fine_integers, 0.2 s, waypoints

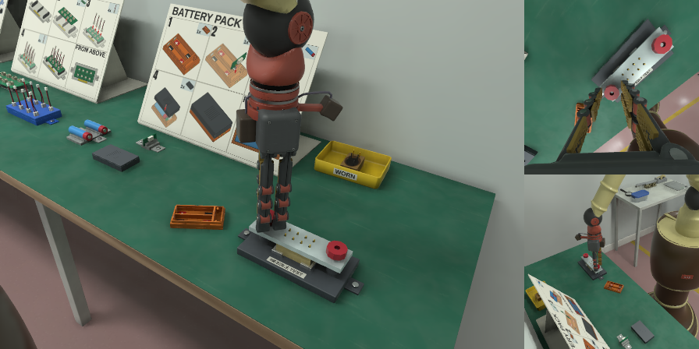R 229 -484 73, 0 0 -100, -100 4 0, 37. Base. Camera -232 -329 452, 80 -25 -55, -27 -96 4
22858,-48375,7343,21764,-22643,32,3700,0,0,0

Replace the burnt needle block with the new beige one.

22890,-48330,7363,23630,-20690,-2,2405,0,-6,0
